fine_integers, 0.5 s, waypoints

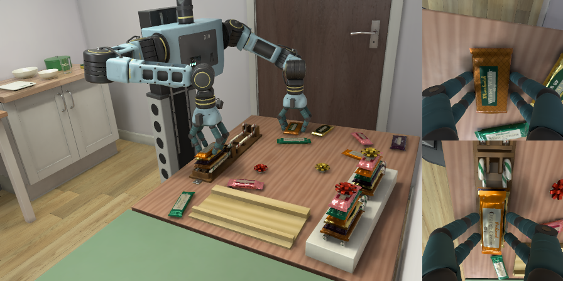R 451 -284 81, 0 0 -100, 96 28 0, 38, tips 18 -27 131, 19 27 131, -19 27 131, -19 -27 131. L 474 134 14, 0 0 -100, 93 37 0, 54, tips 18 33 131, 19 -37 131, -19 -37 131, -19 37 131. Base. Camera 1193 -928 544, -69 60 -41, 68 72 -8
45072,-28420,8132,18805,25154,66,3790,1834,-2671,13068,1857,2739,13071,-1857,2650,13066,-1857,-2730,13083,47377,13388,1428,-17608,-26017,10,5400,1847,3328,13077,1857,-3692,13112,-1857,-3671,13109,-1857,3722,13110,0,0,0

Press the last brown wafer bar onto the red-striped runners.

47151,-33014,10884,24299,19998,-24,4777,1834,-3234,13065,1857,3202,13071,-1857,3164,13066,-1857,-3177,13082,47437,13428,1077,-17598,-26015,-28,5223,1847,3311,13131,1857,-3565,13115,-1857,-3575,13117,-1857,2994,13112,5,-15,0
